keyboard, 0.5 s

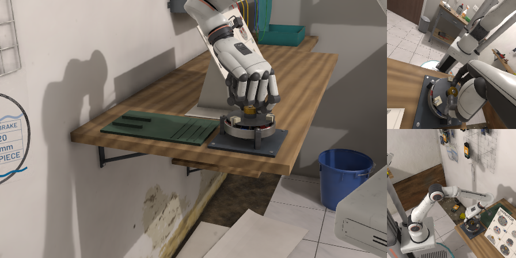R 141 398 1103, 1 100 0, 72 -1 -70, 12, tips 20 42 154, 26 88 156, 9 64 89, -14 60 79, -31 59 72. Base. Camera 473, 0 37 93, 100 1 0

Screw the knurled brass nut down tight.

> w1 e7 x12 thumb 2 1 0 index 0 0 1
